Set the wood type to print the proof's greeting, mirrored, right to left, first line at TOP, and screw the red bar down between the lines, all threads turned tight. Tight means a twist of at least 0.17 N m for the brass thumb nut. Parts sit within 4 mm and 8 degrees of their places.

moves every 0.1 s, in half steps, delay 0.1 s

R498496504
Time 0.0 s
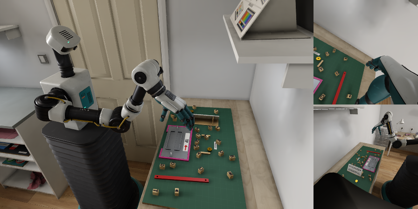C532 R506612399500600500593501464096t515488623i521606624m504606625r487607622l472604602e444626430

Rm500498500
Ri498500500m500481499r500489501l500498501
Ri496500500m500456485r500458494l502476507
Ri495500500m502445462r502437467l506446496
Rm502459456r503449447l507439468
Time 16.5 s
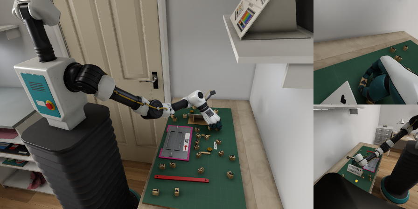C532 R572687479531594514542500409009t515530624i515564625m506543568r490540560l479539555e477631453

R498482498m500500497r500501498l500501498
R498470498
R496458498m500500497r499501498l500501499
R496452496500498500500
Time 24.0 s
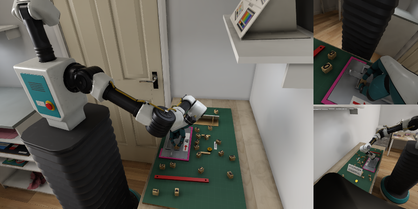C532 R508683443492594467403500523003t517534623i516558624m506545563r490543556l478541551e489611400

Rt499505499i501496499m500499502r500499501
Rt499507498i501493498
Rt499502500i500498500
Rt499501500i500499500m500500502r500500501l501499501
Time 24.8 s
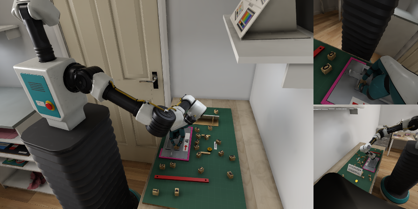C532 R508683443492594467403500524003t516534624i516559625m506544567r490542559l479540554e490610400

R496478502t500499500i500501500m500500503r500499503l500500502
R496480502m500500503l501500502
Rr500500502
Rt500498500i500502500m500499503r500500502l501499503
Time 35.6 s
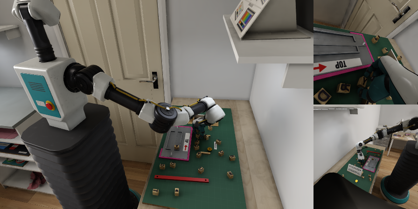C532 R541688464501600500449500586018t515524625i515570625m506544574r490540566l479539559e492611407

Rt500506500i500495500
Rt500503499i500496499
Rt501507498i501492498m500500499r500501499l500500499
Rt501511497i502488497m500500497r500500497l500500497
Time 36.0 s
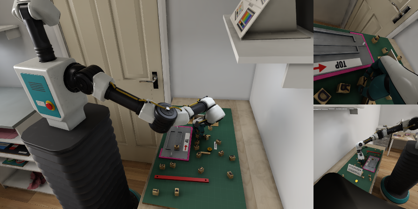C532 R541688464501600500449500586010t515529625i515566626m506544574r490540566l479539559e492611407

Rt501512497i502488497l501500497
Rm500500497r500500497l501501497
Rm500500497r500500497l501501498
Rm500500497l500501498
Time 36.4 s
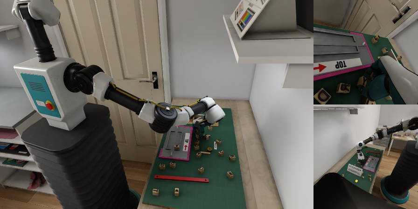C532 R541688464501600500449500586009t515530624i516564625m506544571r490540563l479539556e492611407

Rm500500497r500500497l500500498
hold
R496490500m500500497r500501497l500501498
R496478500
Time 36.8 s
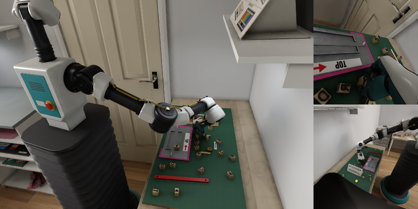C532 R541688464501600500449500586009t515530624i516564625m506544567r490540560l479540553e492611407

R496464500m500500497r500501498l500501498
R496454500500502500500
R487454519500512500500m500501498r500501498
R471462546500528500500
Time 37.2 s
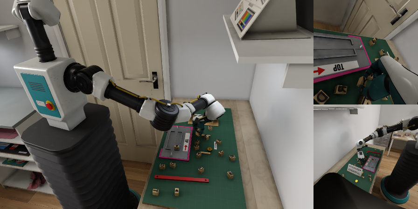C532 R541682465501600500450500587009t515530624i516564625m507544564r490541557l478541551e493606404

R454474571500542500500
R447482579500546502500m500500499r500502499
R445488582500546502500
R447490581502546500500
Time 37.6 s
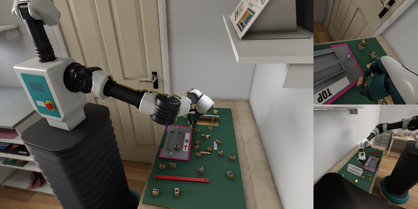C532 R533677477500600499474501597009t515530624i516564625m507545563r490542556l478541551e495596399

R447490579502548500500
R450488573502550500500
R454488567502554500500
R458488561502558500500
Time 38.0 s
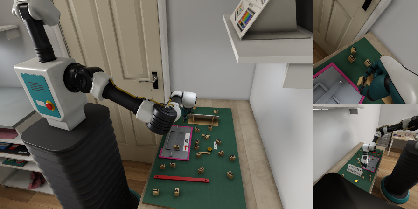C532 R523676492500600499506501600009t515530624i516564625m507545563r490543556l478541551e491605398

R467486542500568500500
R475484522500580500500
R489482489500584498500
R500484464500582498500
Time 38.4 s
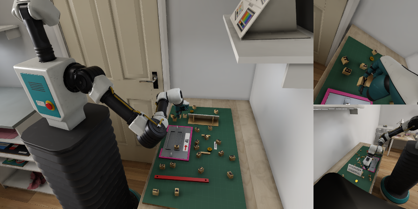C532 R517674498499600500550501587009t515530624i516564625m507545563r490543556l478541551e479626401

R509488451500566498500
R511492457500544500500
R508494471500524500500
hold
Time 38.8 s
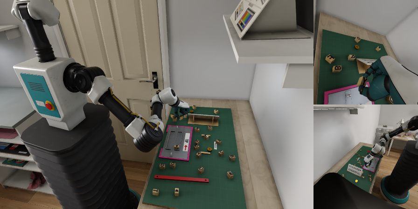C532 R519672490500600501579500561009t515530624i516564625m507545563r490543556l478541551e476627398

R500498500
Rt502512497
hold
hold
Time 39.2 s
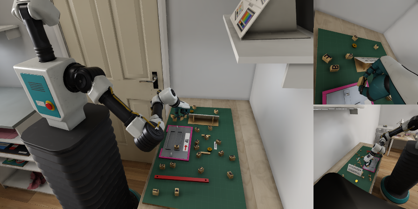C532 R519672489500600501581500559009t515530624i516564625m507545563r490543556l478541551e477626396

hold
R500498502
hold
R500498502
hold
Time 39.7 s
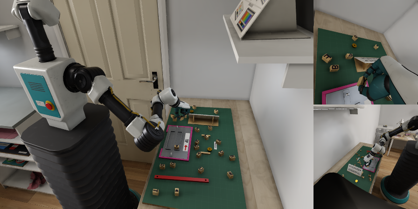C532 R520672489500600501581500559009t516531624i516565625m507545563r490543556l478541551e477626397

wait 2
Rt501510497i501490497 B501501498
B504504492
R498498502 B509508482
Rt501511497 B514513471
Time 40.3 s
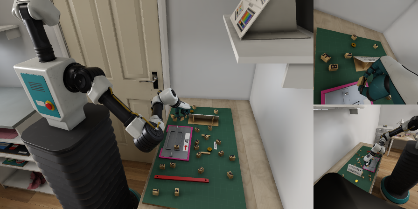C532 R520672488500600501582500558009t516530624i515565625m507545563r490543556l478541551e476625396

B520519460
R496498508498500500500 B525524450
B529527442
B533529434
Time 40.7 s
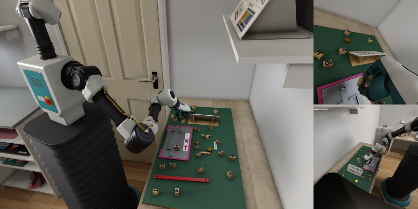C532 R520672482500600500588500547009t516530624i515565625m507545563r490543556l478541551e467626397

B537532428
B539534422
B541535419
R500498504 B542536418
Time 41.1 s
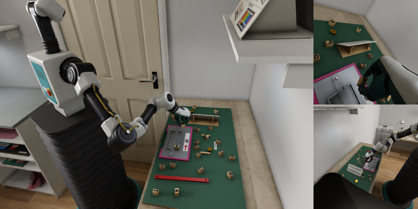C532 R519672471499600500596500528009t516530624i515565625m507545563r490543556l478541551e449626399

B543537417
B541536419
B540534421
B537532427
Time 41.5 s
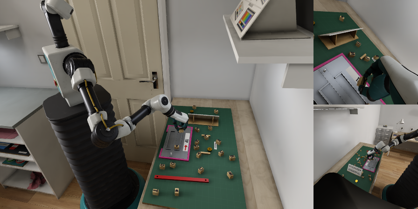C532 R515672460500600500600500504009t516530624i515565625m507545563r490543556l478541551e430626405

B535530431
B530527439
B526524447
B521520457
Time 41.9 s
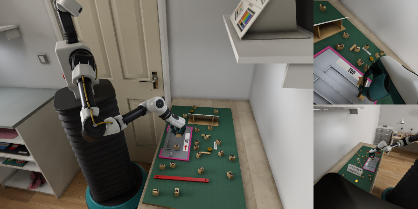C532 R511672451499600500599501485009t516530624i515565625m507545563r490543556l478541551e416626414

B517515467
B511510478
B505505489
hold
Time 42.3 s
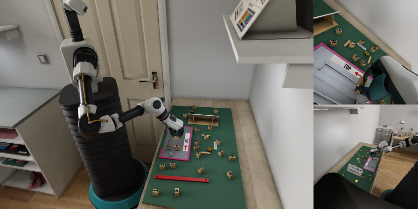C532 R508672447499600500597501476009t516530624i515565625m507545563r490543556l478541551e410626420

hold
hold
hold
hold
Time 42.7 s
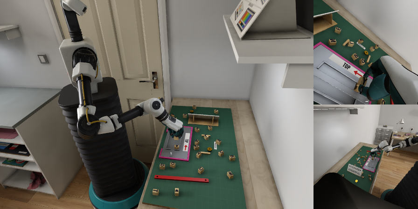C532 R508672446500600501597500476009t516530624i515565625m507545563r490543556l478541551e409626420

hold
Rt500512497i502489497
hold
hold
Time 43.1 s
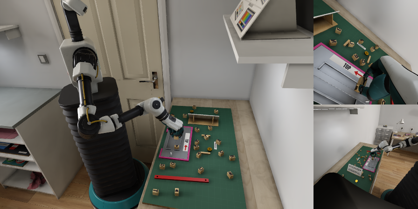C532 R508672447500600500597500476009t515531624i516565625m507545563r490543556l478541551e409626420

R500512502500498500500
R500526502
R500536502500496500500
R500534502
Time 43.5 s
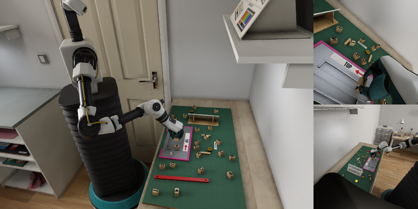C532 R508675447499600501597501477009t515531624i516565625m507545563r490543556l478541551e409628422

R500532502498498498500
R500526502
R498524502
R498524500
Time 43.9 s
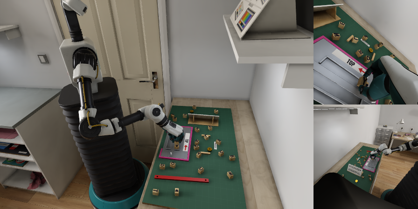C532 R508682447500600500598500478009t515531624i516565625m507545563r490543556l478541551e406634427

R500518502
R502510502
R504502500
R506500500
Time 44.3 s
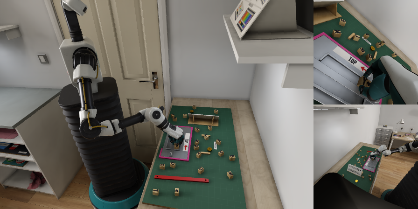C532 R508685447500600500598500478009t515531624i516565625m507545563r490543556l478541551e406636430

R506500500
R502502500
R500502498
hold
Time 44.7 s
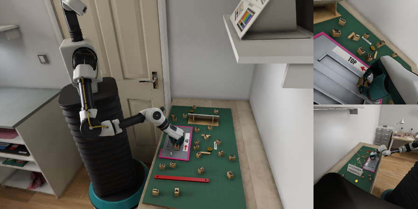C532 R508686446500600500598500478009t515530624i516564625m507545563r490543556l478541551e406637430

R500500500t502512496i501490497
hold
hold
hold
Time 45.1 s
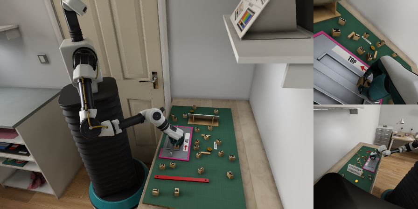C532 R508686446500600500598500478009t516530624i516564625m507545563r490543556l478541551e406636430

Rt501509498i501492498
Rt500503499i500497499
Rt500499500i500501500
Rt500497500i500503500
Rt500496500i500504500
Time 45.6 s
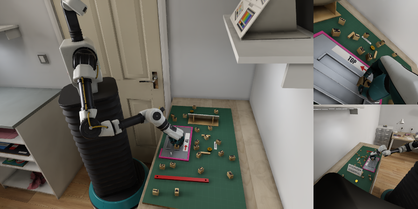C532 R508686446500600500598500478011t516529624i515565625m507545563r490543556l478541551e406636430

hold
Rm500499503r500499502l500499501
Rt500498500m500499506r500496503l501497503
R500496502m500500507r500498506l501498505
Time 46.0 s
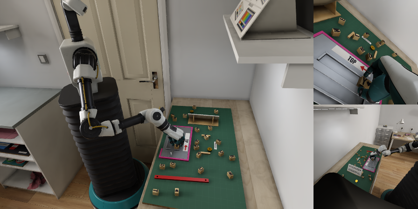C532 R508686446500600500598500478016t516526624i515569625m507544563r490543556l478541551e406636430

R500490502m500500506r500499504
R500482502m500500502r500500503
R500472500m500500502r500500502l500500502
R497468490496504502500m500500502r500500502
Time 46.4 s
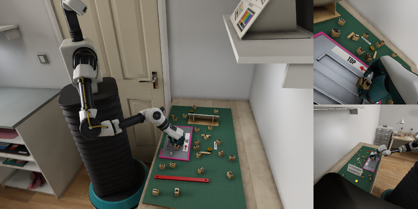C532 R508685446500600500598500478017t515524624i515570625m507544571r490540561l479539556e406635429

R489470459486512505500m500499503r500500502l500500502
R479480423474522508500m500500502r500500502
R471488394465530512500m500500502r500500502l500500502
R469494384463534514500r500500502
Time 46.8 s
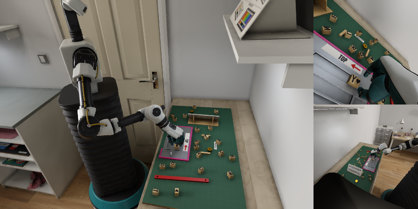C532 R506680438498600492596500472017t515524624i515570625m507543573r490540564l478539558e407629423

R474496395467530516500
R479498419475522514500
R489498457484512507500
R495498484492506502500
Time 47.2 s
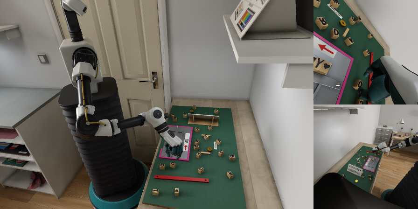C532 R501679417485595473589501454017t515524624i515570625m507543574r490540566l478539560e408625419

hold
hold
hold
R500506502
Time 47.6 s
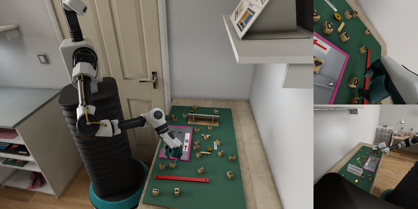C532 R500679415483594470587500451017t515524624i515570625m507543574r490540566l478539560e408625420

R500516502
R500526502
R500532502
R500530504498500500500
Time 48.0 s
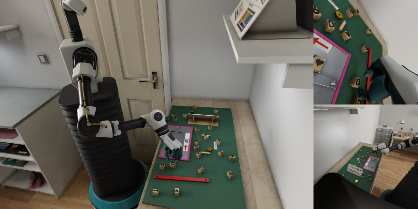C532 R500682415483594470587500451017t515524624i515570625m507543574r490540566l478539560e408628422

R500524504
R498512502
R500502502
hold
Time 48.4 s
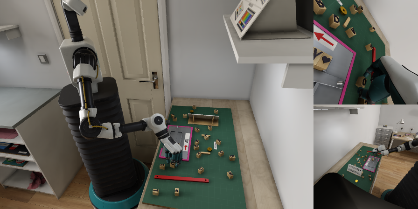C532 R500688415483594470587500451017t515524624i515570625m507543574r490540566l478539560e407633427

R500498502
hold
Rt500504500i500495500
hold
Ri500495500
Rt499504500i500496500
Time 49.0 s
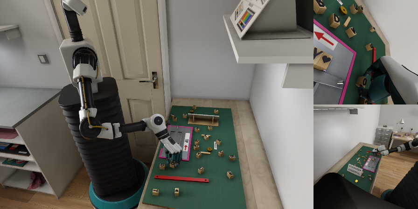C532 R500688415483594470587500451013t516527624i515566625m507543574r490540566l478539560e407633427

Ri500499500
Rt500503499i500496499
Rt501507498i501491497m500500497r500500498l501501498
Rt502510497i502488496r500500497
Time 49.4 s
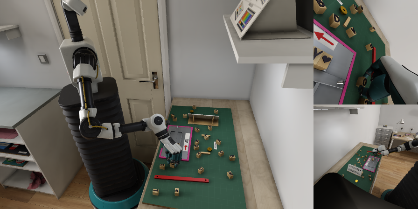C532 R500688415483594470587500451010t515529624i515565626m507543574r490540566l478539560e407633427

Rm500500497l501501497
Rt501511497m500500497r500500497
Rm500500497r500500497l500500498
Rm500500497l500500498
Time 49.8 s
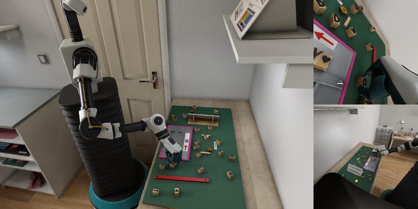C532 R500688415483594470587500451009t516529624i516563625m507543570r490540562l479540556e407633427

Rm500500497r500500497l500500498
hold
R500490502m500500497r500501497l500501498
R500478502
R502464506m500500497l500501498
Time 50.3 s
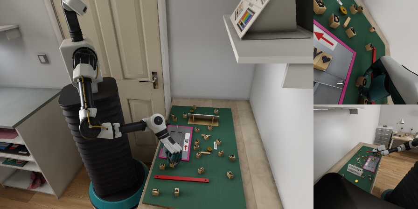C532 R500687415483594470587500451009t516529624i516563625m507544566r491541558l479541553e407633427

R503454514500498500500m500501498r499501498l500501498
R509456542500492500500
R519468585500484500500
R532482624500476500500r500502499
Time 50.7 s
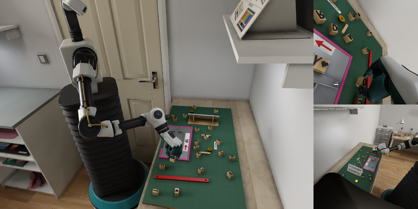C532 R501680419484594469589500454010t516529624i516563625m507544563r490542556l478542551e408630423

R537490646500472500500
R537494638500472500500
R529496614500478500500
R519498573500486500500
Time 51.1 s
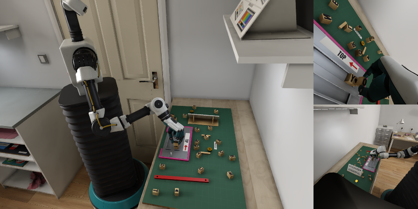C532 R508678445490594467595500470010t516529624i516563625m507544563r490543555l478542551e412647448

R508498534
hold
hold
hold
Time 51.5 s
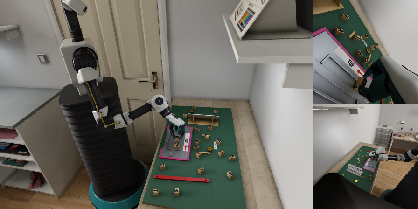C532 R510678451491594467597500474010t516529624i516563625m507544563r490543555l478542551e414651459

hold
hold
hold
R498500502500498500500
R496502504
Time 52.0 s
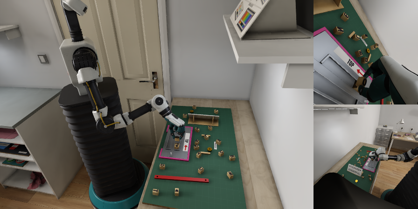C532 R510678451491594467597500474010t516529624i516563625m507544563r490543555l478542551e414651458

R496502504500498500500
R496504504500498500500
R498510504
R498518502
